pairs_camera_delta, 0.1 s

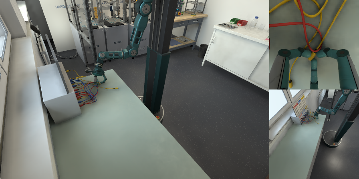R -311 -51 1279, -7 84 54, 33 -49 81, 17, tips 0 -18 137, 14 8 137, -14 8 136. Base. Camera 792, 2 -76 -64

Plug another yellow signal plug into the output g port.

position x=+0 y=-3 z=-3 rotation rx=-0.1 ry=+0.0 rz=+0.0 grip=-6 thumb thumb_x=+0 thumb_y=-1 thumb_z=+0 index index_x=-5 index_y=-3 index_z=+0 middle middle_x=+4 middle_y=-2 middle_z=+0 | base forward=+0 left=+0 turn_left=+0.0
